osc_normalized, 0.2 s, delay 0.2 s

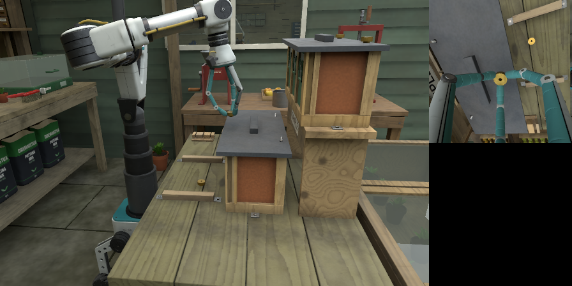R 483 -430 247, 16 0 -99, -68 73 -11, 20, tips 0 -17 198, 14 8 198, -14 8 198. Base. Camera 525 -1364 500, -10 93 -36, 100 9 -2

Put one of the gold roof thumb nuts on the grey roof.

[0.237, -0.151, 0.003, 0.000, 0.000, 0.000, 0.94, 0.000, 0.000, 0.000, 0.000, 0.000, 0.000, 0.000, 0.000, 0.000, 0.000, 0.000, 0.000]
